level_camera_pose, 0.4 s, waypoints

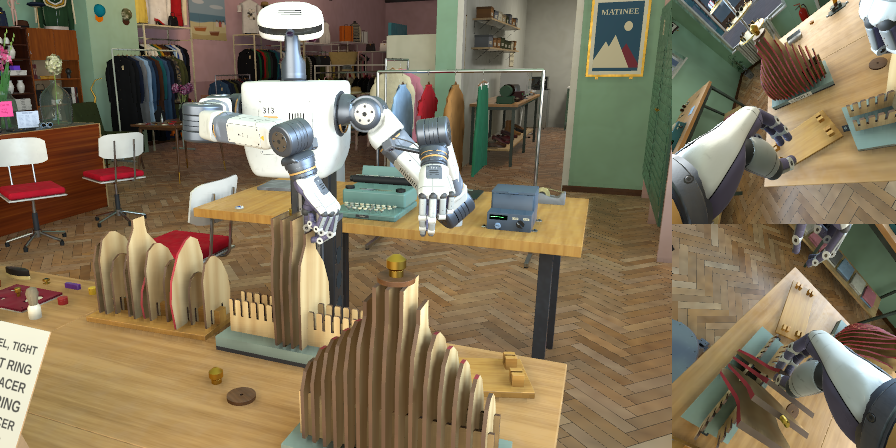R -56 358 1249, -31 94 14, 90 34 -27, 2, tips 16 38 124, 21 55 123, 4 54 120, -10 40 67, -22 39 60. L 194 345 1259, 0 100 0, 10 0 99, 23, tips 15 -28 124, 23 -66 126, 6 -66 125, -10 -40 66, -21 -39 59. Base. Camera 637, 0 26 97, 100 1 0
R486590562469594514590534473002t500500500i500500500m500500500r500500500l500500500 L549586565500600500510500599023t500500500i500500500m500500500r500500500l500500500 B500500500

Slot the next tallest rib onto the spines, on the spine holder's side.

R487586562469594515590534474004t500499500i500501500m500501500l500500499 Lt500501500i499500500r500500501
